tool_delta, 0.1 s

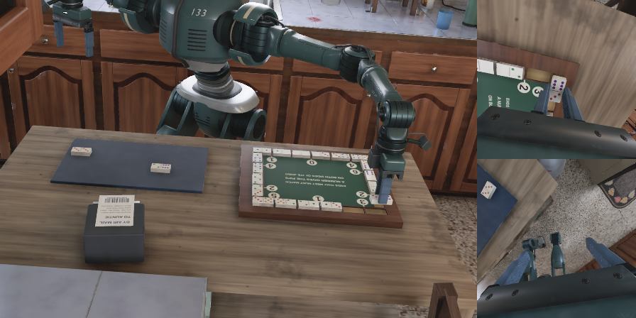R -437 584 1609, 0 100 0, -83 0 56, 110. L 393 733 1144, 1 100 -5, -1 -5 -100, 24. Base. Camera 1647, 3 50 87, 100 -7 0

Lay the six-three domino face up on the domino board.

R500500500 L498500503500500500491
